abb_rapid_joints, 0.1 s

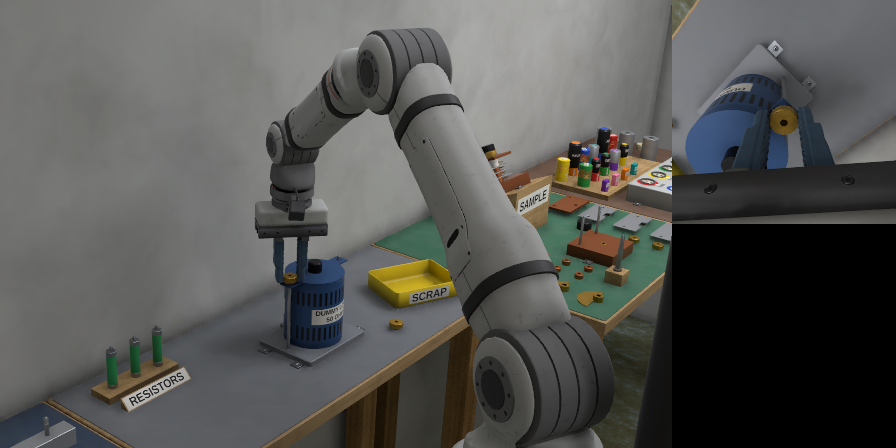R joints 38 47 78 0 55 -167, 567 -397 950, 0 0 -100, 78 63 0, 24. Torso joints 541. Camera -109 852 1603, 40 -84 -37, -90 -44 4
MoveAbsJ [38.1,47.1,78.1,0.2,54.6,-167.2], vmax, fine, tool0;
g_MoveTo 23.6;
Set_torso [541.2];

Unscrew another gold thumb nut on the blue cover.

MoveAbsJ [38.1,47.1,78.1,0.2,54.6,-160.9], vmax, fine, tool0;
g_MoveTo 13.5;
